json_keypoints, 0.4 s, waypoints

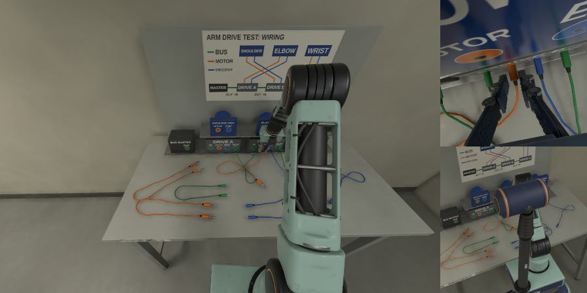R 653 -75 65, 32 2 -95, 6 -100 0, 22. Base. Camera 4 139 664, 74 3 -67, 4 -100 0
{"arm": {"points": [614.5, -77.8, 178.4, 651.7, -54.6, 64.8, 654.4, -96.3, 64.8]}, "base": [0.0, 0.0, 0.000]}

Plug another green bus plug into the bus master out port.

{"arm": {"points": [537.6, -10.3, 225.5, 574.3, 2.2, 110.0, 561.9, -37.4, 109.3]}}
